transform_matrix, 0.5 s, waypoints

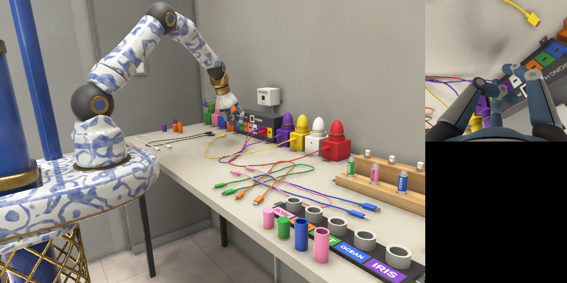R 638 183 84, 31 7 -95, 91 26 32, 31, tips 0 28 103, 18 10 147, -19 11 146. Base. Camera -71 -895 360, 47 84 -26, 86 -50 -7
matrix: -0.267 0.913 0.308 0.638 0.964 0.257 0.074 0.183 -0.011 0.316 -0.949 0.084; gripper: 0.031; thumb: 0.000 0.028 0.103; index: 0.018 0.010 0.147; middle: -0.019 0.011 0.146
base: 0.000 0.000 0.000

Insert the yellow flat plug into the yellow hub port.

matrix: -0.361 0.899 0.247 0.625 0.932 0.351 0.085 0.292 -0.010 0.261 -0.965 0.054; thumb: 0.000 0.027 0.102; index: 0.019 0.011 0.146; middle: -0.019 0.011 0.147
